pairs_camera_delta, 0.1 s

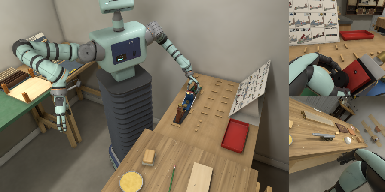R -333 109 935, 5 77 63, 2 63 -77, 81, tips 13 -10 103, 18 89 104, 3 90 105. L 353 -38 1613, -29 96 -2, -93 -28 25, 39, tips 13 -13 104, 20 -65 105, 5 -65 105. Base. Camera 1081, -5 -77 -63

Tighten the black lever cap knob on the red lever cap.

L: position x=-1 y=+0 z=-1 rotation rx=+0.0 ry=+0.0 rz=+0.0 grip=-1 thumb thumb_x=+0 thumb_y=+0 thumb_z=+0 index index_x=+0 index_y=+1 index_z=+0 middle middle_x=+0 middle_y=+0 middle_z=+0
